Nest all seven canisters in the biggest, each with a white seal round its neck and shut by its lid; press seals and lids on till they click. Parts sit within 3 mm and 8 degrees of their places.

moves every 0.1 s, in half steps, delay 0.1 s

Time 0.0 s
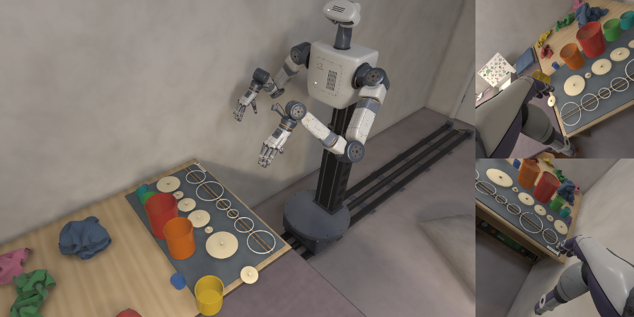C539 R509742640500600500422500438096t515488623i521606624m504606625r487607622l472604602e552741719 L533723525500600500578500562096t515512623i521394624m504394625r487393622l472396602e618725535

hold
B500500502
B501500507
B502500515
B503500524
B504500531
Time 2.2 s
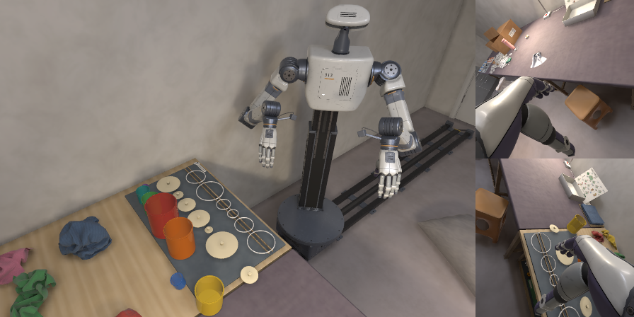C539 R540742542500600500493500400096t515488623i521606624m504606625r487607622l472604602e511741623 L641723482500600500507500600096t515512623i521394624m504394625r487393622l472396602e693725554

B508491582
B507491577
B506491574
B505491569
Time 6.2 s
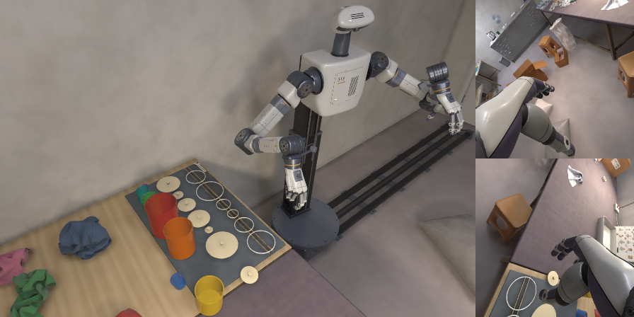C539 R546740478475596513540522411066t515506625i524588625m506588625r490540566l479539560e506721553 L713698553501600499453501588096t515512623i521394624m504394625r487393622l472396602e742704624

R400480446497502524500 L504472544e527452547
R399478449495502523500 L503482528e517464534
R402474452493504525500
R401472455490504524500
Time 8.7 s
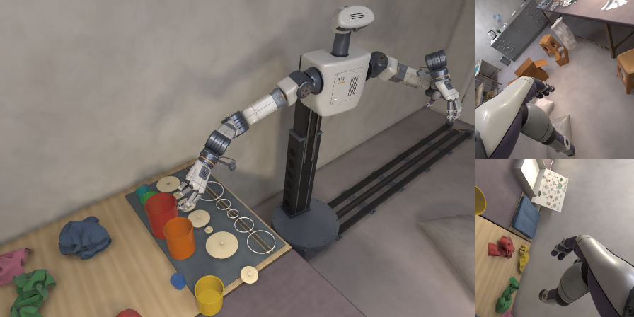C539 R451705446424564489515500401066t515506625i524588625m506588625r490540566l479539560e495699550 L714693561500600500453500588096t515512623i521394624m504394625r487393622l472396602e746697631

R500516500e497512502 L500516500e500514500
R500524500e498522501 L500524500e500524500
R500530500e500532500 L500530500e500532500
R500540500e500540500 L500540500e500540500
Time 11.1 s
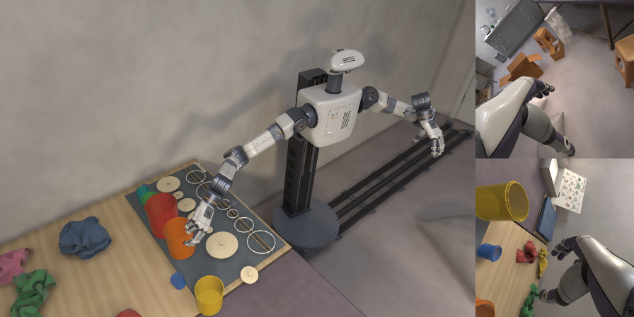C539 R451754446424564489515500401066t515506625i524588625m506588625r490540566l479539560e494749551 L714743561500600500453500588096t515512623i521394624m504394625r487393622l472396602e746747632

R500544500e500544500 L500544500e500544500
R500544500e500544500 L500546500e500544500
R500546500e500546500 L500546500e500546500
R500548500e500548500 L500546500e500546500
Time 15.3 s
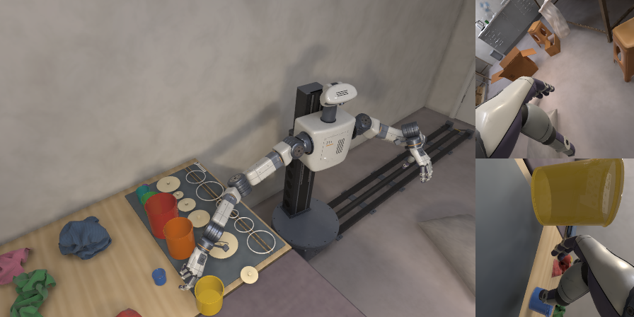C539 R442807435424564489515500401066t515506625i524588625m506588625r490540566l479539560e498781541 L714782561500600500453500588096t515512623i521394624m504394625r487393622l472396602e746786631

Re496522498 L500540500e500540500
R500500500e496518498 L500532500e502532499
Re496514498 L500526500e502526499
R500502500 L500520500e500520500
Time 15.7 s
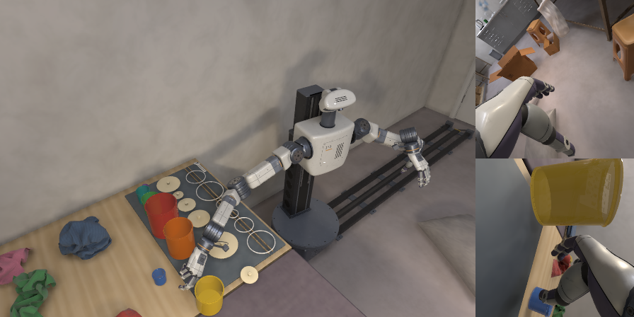C539 R442807435424564489515500401066t515506625i524588625m506588625r490540566l479539560e497784541 L714788561500600500453500588096t515512623i521394624m504394625r487393622l472396602e746791631

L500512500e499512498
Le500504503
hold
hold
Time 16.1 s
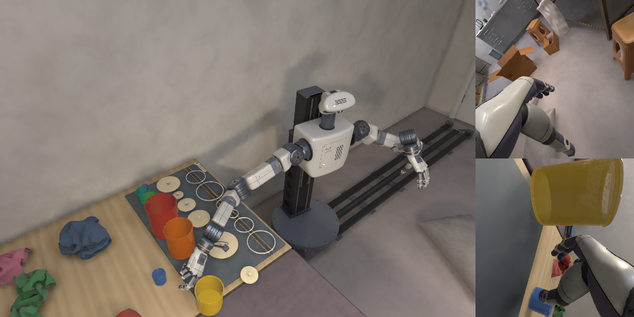C539 R442807434424564489515500401066t515506625i524588625m506588625r490540566l479539560e497786540 L714790561500600500453500588096t515512623i521394624m504394625r487393622l472396602e746794631

hold
hold
R491500501497504502500t500494500i500505500m500505500 L500500500
R483500504493508505500
R474502509490514507500t500496500
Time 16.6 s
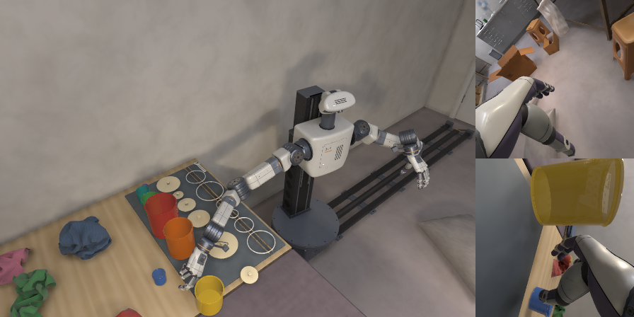C539 R440807435423563489513499401072t515503625i524591626m506591625r490540566l479539560e497786541 L714790561500600500453500588096t515512623i521394624m504394625r487393622l472396602e746794631

R464502511489520508500
R453504514485526510500
R447502516482528513500
R449504514482528513500
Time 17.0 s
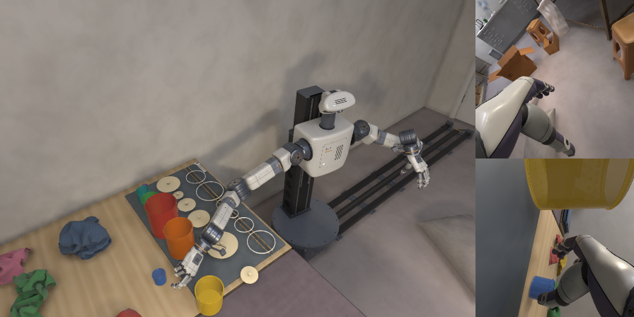C539 R432807438419558496498490400077t515501625i524593625m506593625r490540566l479539560e498788541 L714790561500600500453500588096t515512623i521394624m504394625r487393622l472396602e746794631

R457502511484524512500
R470502509490518510500
R479500508493512507500
hold
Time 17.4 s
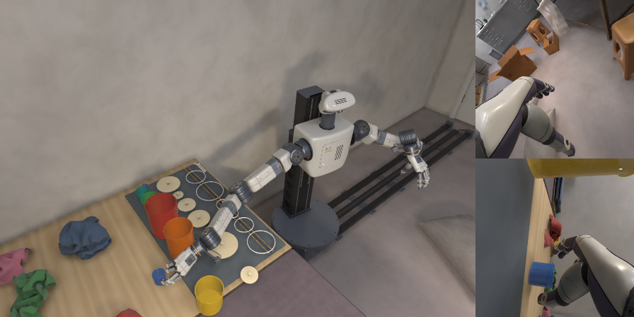C539 R424807440414552503484480403077t515501625i524593625m506593625r490540566l479539560e500790538 L714790561500600500453500588096t515512623i521394624m504394625r487393622l472396602e746794631

R496500501
hold
hold
hold
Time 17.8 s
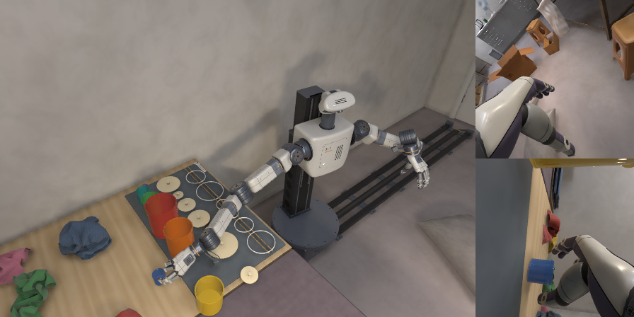C539 R423807441414551504483479404077t515501625i524593625m506593625r490540566l479539560e500790538 L714790561500600500453500588096t515512623i521394624m504394625r487393622l472396602e746794631

R493506500500502500500t500497500i500503500m500503500
R487510499500504497500
R479516498
R474516499500502497500
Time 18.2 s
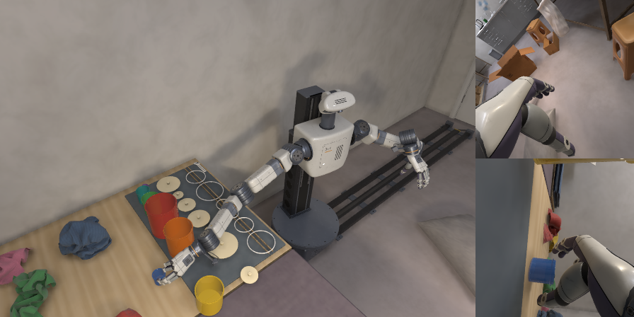C539 R422808441415552505481479404082t515498625i524595626m506595625r490540566l479539560e502789535 L714790561500600500453500588096t515512623i521394624m504394625r487393622l472396602e746794631

R476516500
R481512501
hold
hold
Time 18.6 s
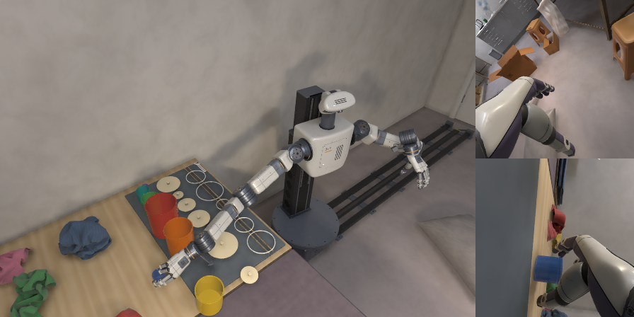C539 R417811441415553506480480404083t515498625i524595626m506595625r490540566l479539560e505788531 L714790561500600500453500588096t515512623i521394624m504394625r487393622l472396602e746794631

R500500500
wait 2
Rt500504500i500496500m500495500
hold
Rt500504500i500496500m500495500
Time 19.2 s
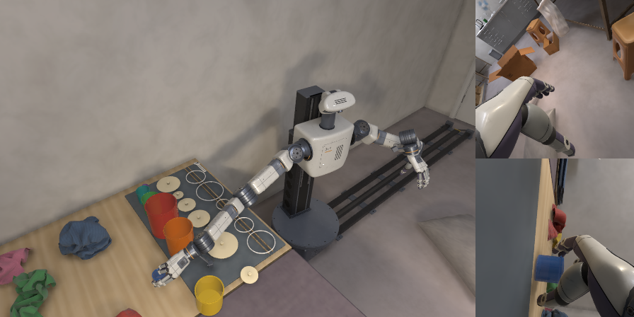C539 R417811441415553506481480404076t515501625i524592626m506592625r490540566l479539560e505788531 L714790561500600500453500588096t515512623i521394624m504394625r487393622l472396602e746794631

Rt500504500i500496500m500495500
Rt500504500i500496500m500495500
Rt500504500i500496500m500495500
Rt500504500i500495500m500495500
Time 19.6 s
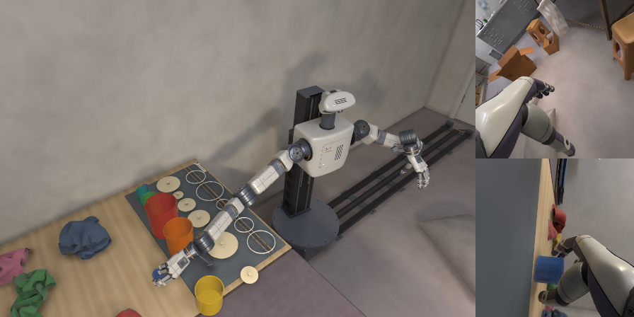C539 R417811441415553506481480404066t515505625i524587625m506586625r490540566l479539560e505788531 L714790561500600500453500588096t515512623i521394624m504394625r487393622l472396602e746794631

Rt500504500i500495500m500495500
Rt500503500i500495500m500495500
Rt500504500i500495500m500495500
Rt500504500i500495500m500495500
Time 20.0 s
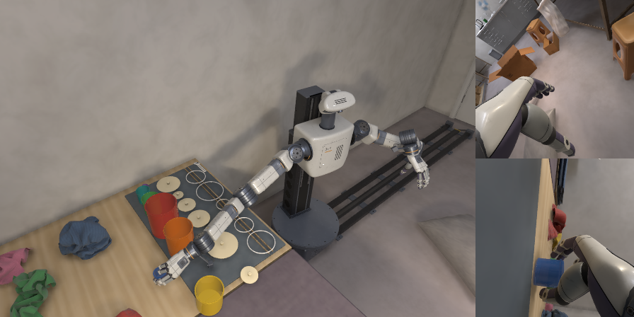C539 R417811441415553506481480404055t515510625i524581625m506579625r490540566l479539560e505788531 L714790561500600500453500588096t515512623i521394624m504394625r487393622l472396602e746794631

Rt500504500i500495500m500495500
Rt500499500i500495500m501500500
Ri500495500m500501500
Ri500495500
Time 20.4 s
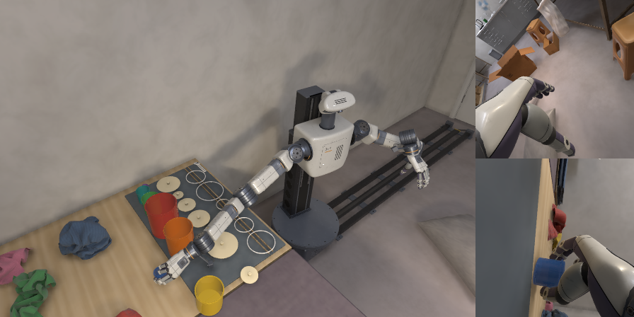C539 R417811441415553506481480404050t515511625i524575626m506577625r490540566l479539560e505788531 L714790561500600500453500588096t515512623i521394624m504394625r487393622l472396602e746794631

Ri500495500
Ri500494500
Rt500503500i500499500m500499500
Rt501509499i500498499m500497499r500500498l500500499
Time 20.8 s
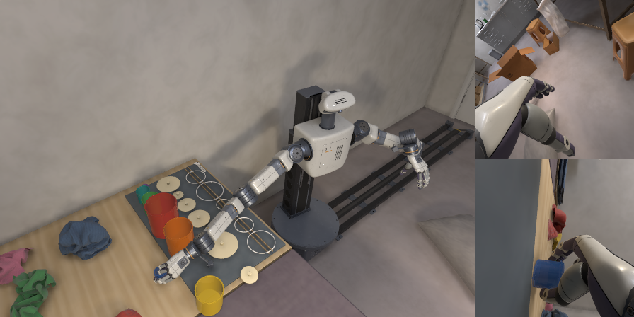C539 R417811441415553506481480404050t515509625i524570626m506577625r490540566l479539560e505788531 L714790561500600500453500588096t515512623i521394624m504394625r487393622l472396602e746794631

Rt501514499i499497499m500495499r500500497l500500497
Rt501511499i499495499l501500497
Rt500511499i499492498m500494499r500500497l501501497
Ri499491498m500495499r500500497
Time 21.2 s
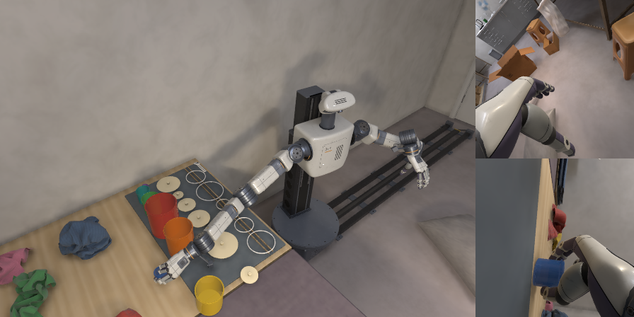C539 R417811441415553506481480404045t515513624i524572625m506575625r490540563l479539556e505788531 L714790561500600500453500588096t515512623i521394624m504394625r487393622l472396602e746794631

Rr500500497l500500498
Rt501511499m500497500r500500497l500500498
L500498500
R500490500r500501497l500501498e502490499 L500490500e499492498
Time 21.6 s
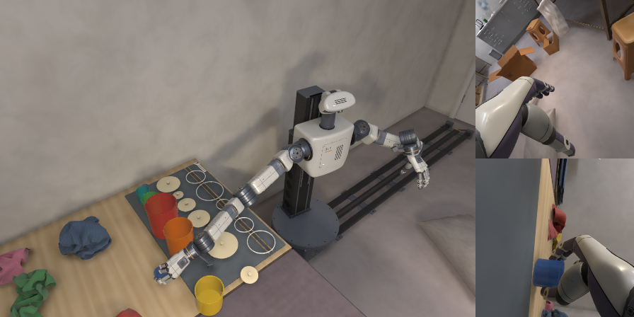C539 R417811441415553506481480404045t515513624i523571625m506574625r491540560l479540554e505788531 L714790561500600500453500588096t515512623i521394624m504394625r487393622l472396602e746794631

R500474500e502474499 L500474500e500476500
R500456500e502456499 L500458500e500458500
R500448500r499501499l500501499e500450500 L500448500e500448497
R500442500e498448501 L500442500e501446494
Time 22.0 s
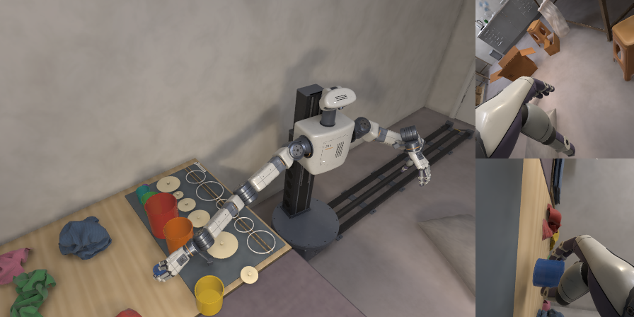C539 R417803441415553506481480404045t515512624i523571625m506574625r490541557l479541552e505780531 L714782561500600500453500588096t515512623i521394624m504394625r487393622l472396602e746787630

R500444500e498450501 L500444500e501448494
R500450500r500501499l500501499e498452501 L500452500e500452500
R500466500e502458499 L500468500e499460508
L500486500
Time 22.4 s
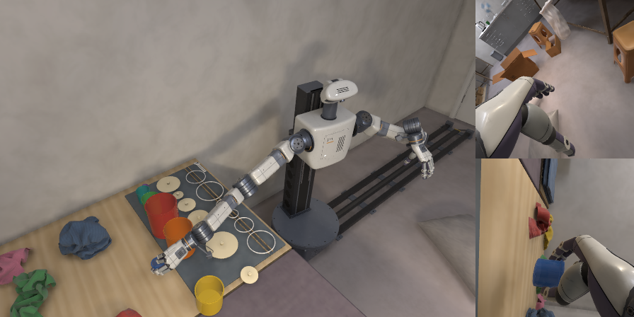C539 R417794441415553506481480404045t515512624i523571625m506574625r490542556l478542551e505771531 L714773561500600500453500588096t515512623i521394624m504394625r487393622l472396602e746777630

R500498500
hold
hold
hold
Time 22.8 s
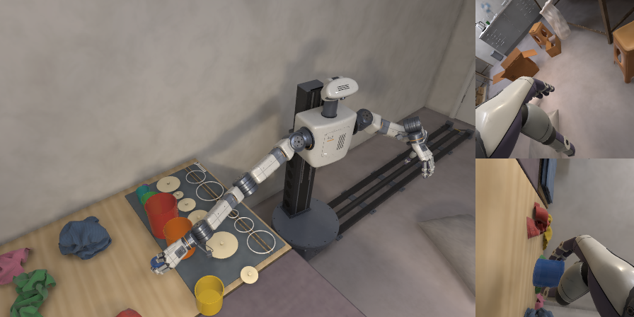C539 R417794441415553506481480404045t515512624i523571625m506574625r490542556l478542551e505770531 L714772561500600500453500588096t515512623i521394624m504394625r487393622l472396602e746776631

hold
R512492503
R530486503500502500500
R557490508500506503500e481538538
R581500513498512504500e492554533
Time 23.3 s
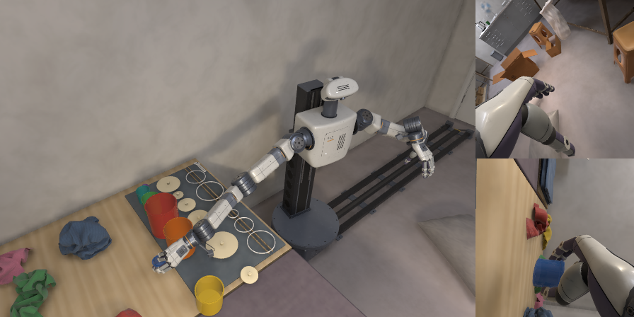C539 R421792441415552507480480404045t515512624i523571625m506574625r490542556l478542551e502773536 L714772561500600500453500588096t515512623i521394624m504394625r487393622l472396602e746776631

R599512518499518506500e501556532
R607516519497520507500e511554519
R616520521499518506500e517550513
R618522521500514503500
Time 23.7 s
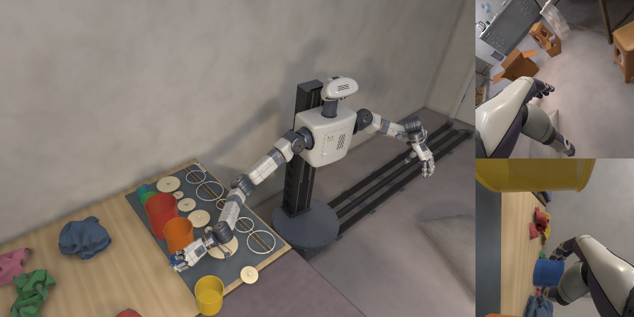C539 R438793444414549514472477407045t515512624i523571625m506574625r490542556l478542551e502782541 L714772561500600500453500588096t515512623i521394624m504394625r487393622l472396602e746776631

R617520522503506500500
R618524521503498498500
R617522522504490495500
R617524522506484491500
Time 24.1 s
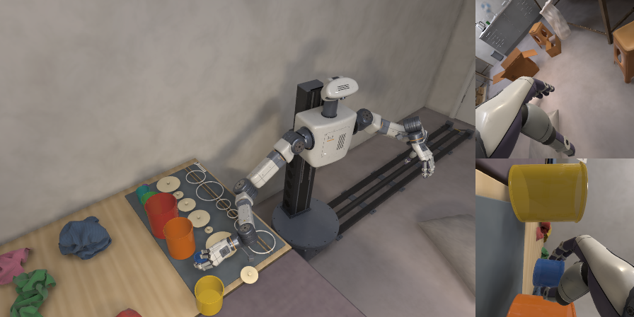C539 R462797449414549518468478408045t515512624i523571625m506574625r490542556l478542551e506791544 L714772561500600500453500588096t515512623i521394624m504394625r487393622l472396602e746776631

R608522521506482491500
R600522519506484491500e509524516
R580522516504488492500
R557518511
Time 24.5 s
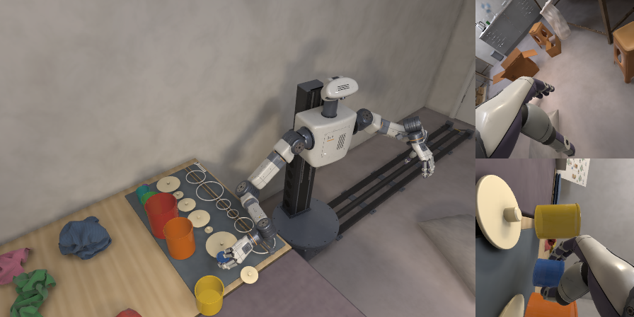C539 R486803453416553509478482404045t515512624i523571625m506574625r490542556l478542551e508799549 L714772561500600500453500588096t515512623i521394624m504394625r487393622l472396602e746776631

R532512504
hold
R502502499
R500502500
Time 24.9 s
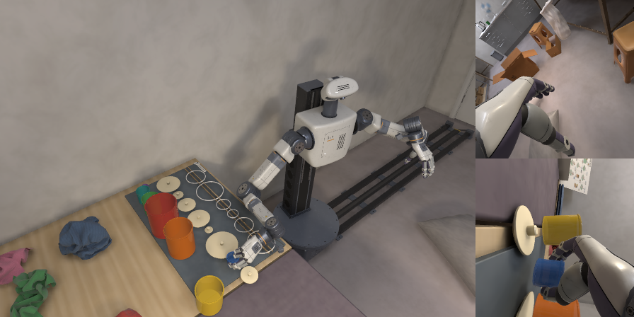C539 R492805454417554508479483404045t515512624i523571625m506574625r490542556l478542551e509800549 L714772561500600500453500588096t515512623i521394624m504394625r487393622l472396602e746776631

hold
R500502500502498499500
R499510498502498496500
R499516498503500493500
R499520498
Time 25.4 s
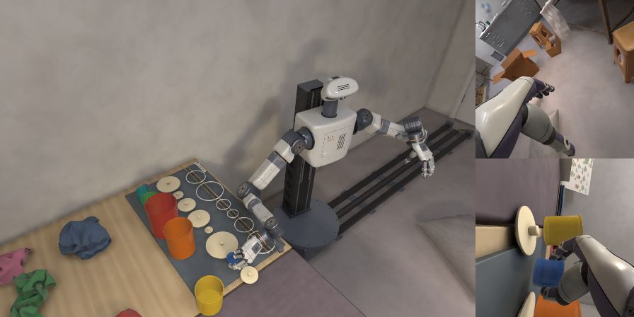C539 R492806454417556508480485403045t515513624i523571625m506574625r490542556l478542551e510801549 L714772561500600500453500588096t515512623i521394624m504394625r487393622l472396602e746776631

R500518500500500497500t502511499i500493499m499497498r500501500
R500512500
hold
hold
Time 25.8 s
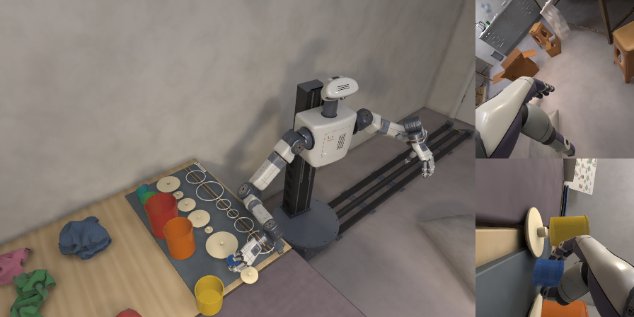C539 R492809454419557509480485403045t516513624i524572625m506573624r490543556l478542551e510802549 L714772561500600500453500588096t515512623i521394624m504394625r487393622l472396602e746776631

Rt501510499m500498500
Rt500504500i500497500m500499500
Rt500499500i500501500m500501500
Rt500497500i500502500m500502500
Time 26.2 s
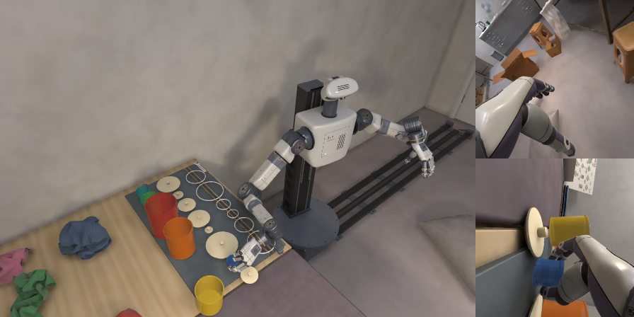C539 R492809454419557508480485403046t516512624i524572626m506574625r490543556l478542551e510802549 L714772561500600500453500588096t515512623i521394624m504394625r487393622l472396602e746776631

Rt500496500i500504500m500504500
Rt500488499i500518499m500514500r500499502l500499501
Rt500488500i500520500m500518501r500500504l501498505
Rt500493500m500514500r500499504l500498503
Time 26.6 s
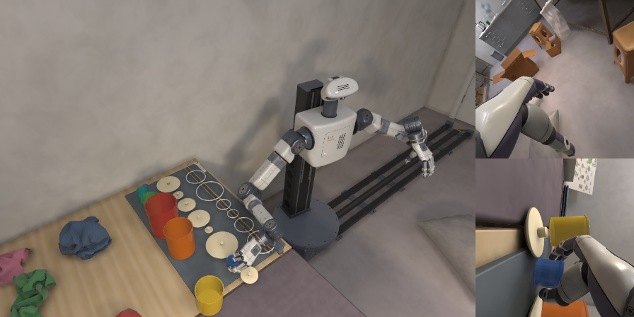C539 R492809454419557508480485403059t516506624i524580626m506580625r490543557l478542551e510802549 L714772561500600500453500588096t515512623i521394624m504394625r487393622l472396602e746776631

Rr500497504l501498505
Rm500502500r500498504l500499504
Rr500498503l501499504
Rr500500502
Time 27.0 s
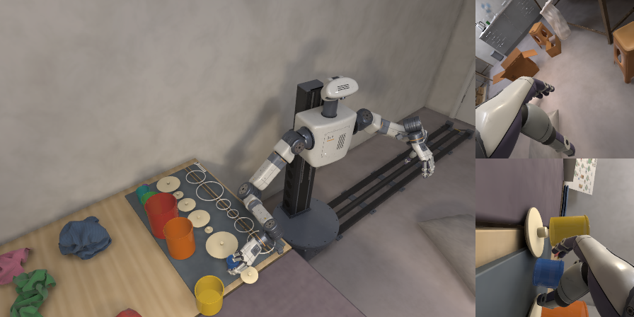C539 R492809454419557508480485403080t515499624i524594626m506594625r490540563l478539558e510802549 L714772561500600500453500588096t515512623i521394624m504394625r487393622l472396602e746776631

Rr500500502
R500486500
R500468500r500500502
R499450498502494496500
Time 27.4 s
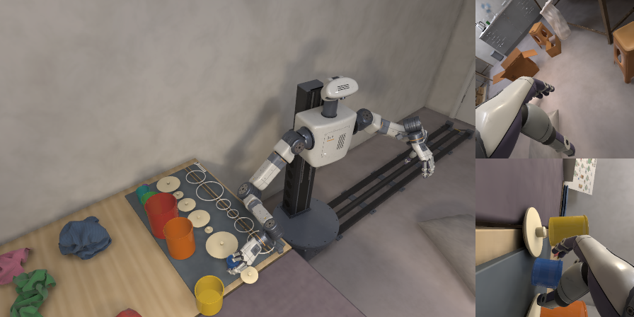C539 R492806454419557508480485403080t515499624i524594626m506594625r490540565l479539559e510801549 L714772561500600500453500588096t515512623i521394624m504394625r487393622l472396602e746776631

R499446498504486492500
R496452498507476490500
R496464498510470486500
R496474498511466485500
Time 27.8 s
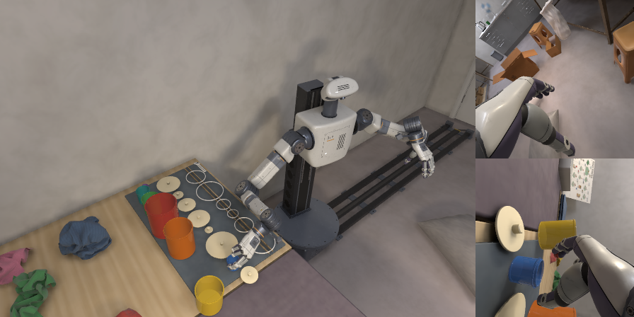C539 R491797453422563499493491401080t515499624i524594626m506594625r490540566l479539559e506797550 L714772561500600500453500588096t515512623i521394624m504394625r487393622l472396602e746776631

R497478495511464485500
R494480492511464485500
R493482490508466484500
R491482487508468484500
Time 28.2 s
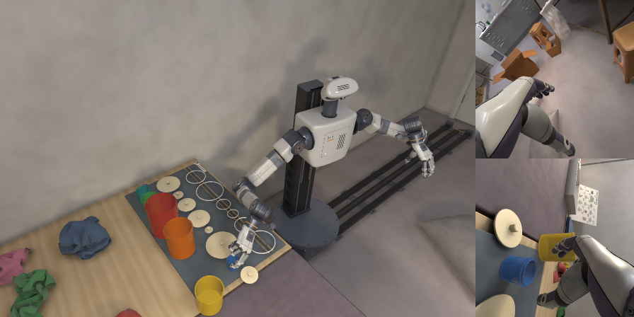C539 R491793451431571486518498402080t515499624i524594626m506594625r490540566l479539559e502794552 L714772561500600500453500588096t515512623i521394624m504394625r487393622l472396602e746776631

R490486483510470486500
R490494480506480491500
R490506480502490496500
R494510485
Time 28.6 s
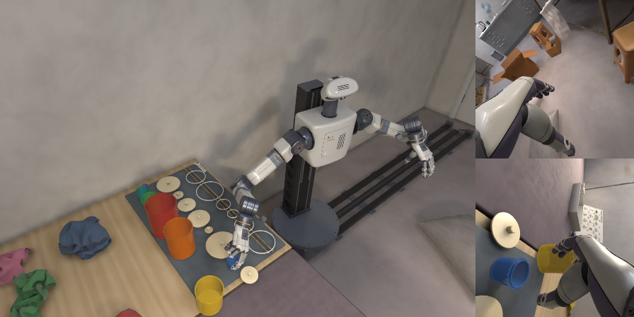C539 R489792447439577479532500405080t515499624i524594626m506594625r490540566l479539559e501791551 L714772561500600500453500588096t515512623i521394624m504394625r487393622l472396602e746776631

hold
hold
hold
Ri500501499
Rt500494499i499508497m500504499r500500502l500500501
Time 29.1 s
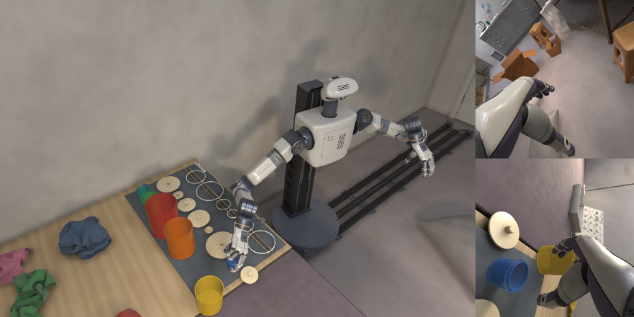C539 R489793446439577479532500405080t515499624i524594625m506594625r490540566l479539559e501791550 L714772561500600500453500588096t515512623i521394624m504394625r487393622l472396602e746776631

Rt499482496i498521492m500515496r499504520l500499510
Rt499472489i498528487m499522492r496531544l498511534
Rt500473484i498524486m498528485r496574540l493549543
Rt500483486i499515489m498518489r496582515l490584512
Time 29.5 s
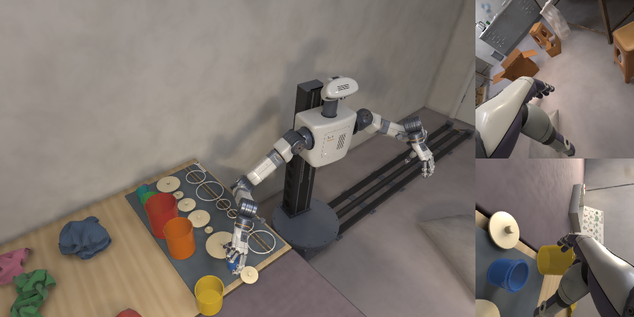C539 R489793446439577479532500405096t515471614i522623613m505618617r486573613l476553597e501791550 L714772561500600500453500588096t515512623i521394624m504394625r487393622l472396602e746776631

Rm499512492r501551495l490569490
Rt500498497r502518493l497535479
Rm500503498r502509495l501510490
R502498496t500505505i500492507m500491507r501496505l504493507
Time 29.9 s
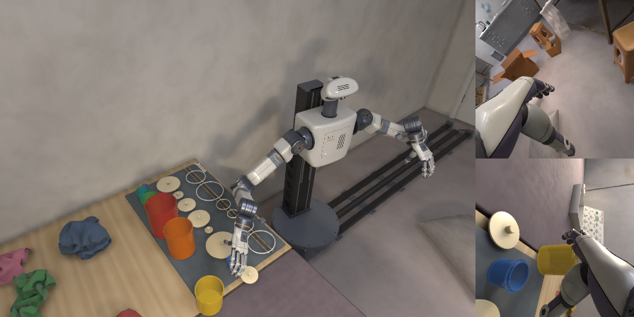C539 R489793446439577479532500405096t515464606i521630607m504630609r487625608l468622586e501791550 L714772561500600500453500588096t515512623i521394624m504394625r487393622l472396602e746776631

R508492487t500512510i500488510m500488510r500490508l503492509
R517486473i500489509m500489509r500492506l502492508
R527480449t500509506i500495504m500495504r500496503
R528480429t500502502i500499500m500499500
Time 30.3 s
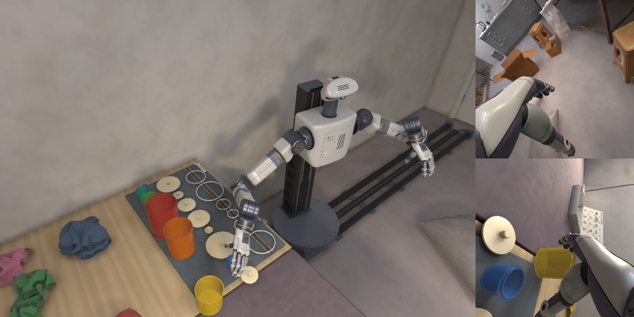C539 R492791440439577479532500405096t515476616i521618617m504618619r488618614l472614595e501786545 L714772561500600500453500588096t515512623i521394624m504394625r487393622l472396602e746776631

R513480419t500506503i499493503m500496501
R496482419t500497498i500498502m500499501e521444440
R471482422t500499500i500500501
R449484426499500498500t500507502i500498501m500498501
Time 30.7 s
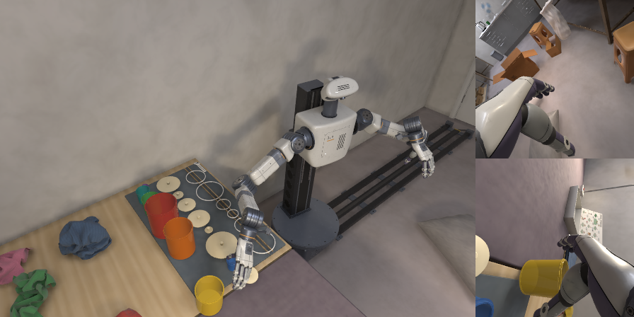C539 R491787424439577480532501405096t515477617i521615619m504616620r488617615l472614595e506775533 L714772561500600500453500588096t515512623i521394624m504394625r487393622l472396602e746776631

R439492438t500500499i500500499m500500499
R437498454t500499499i500501499m500501499
R449506473
R468514486
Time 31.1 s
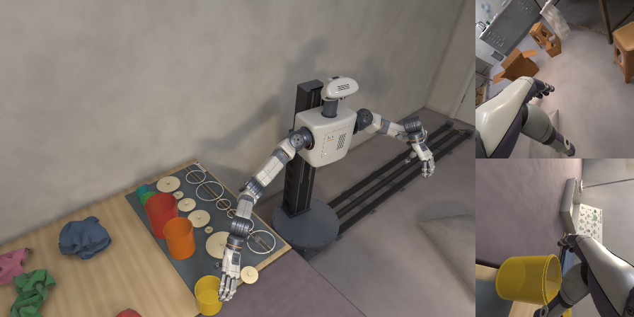C539 R479786415440577480532500405096t515478617i521615618m504616619r488617615l472614595e514770523 L714772561500600500453500588096t515512623i521394624m504394625r487393622l472396602e746776631

R484516494
hold
hold
hold
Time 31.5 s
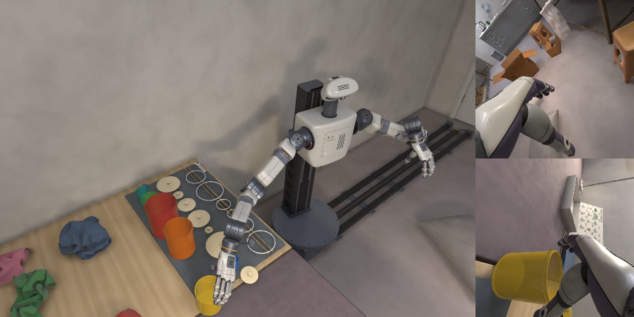C539 R477788414440577480532500405096t515478617i521615618m504616619r488617615l472614595e514770523 L714772561500600500453500588096t515512623i521394624m504394625r487393622l472396602e746776631

R495504496
R488510494
R483518493500500503500
R481522494
R484520494
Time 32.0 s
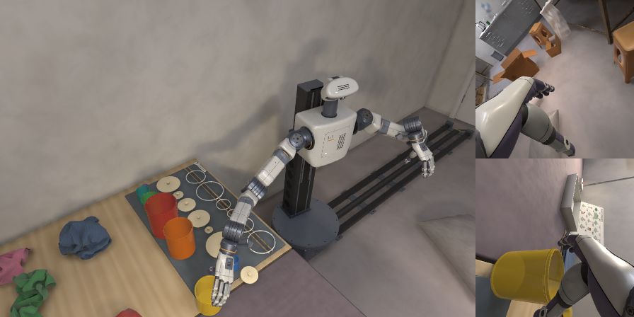C539 R474790413439576480532500405096t515478617i521615618m504616619r488617615l472614595e515769522 L714772561500600500453500588096t515512623i521394624m504394625r487393622l472396602e746776631

R488516494
hold
R497504500
R498500501
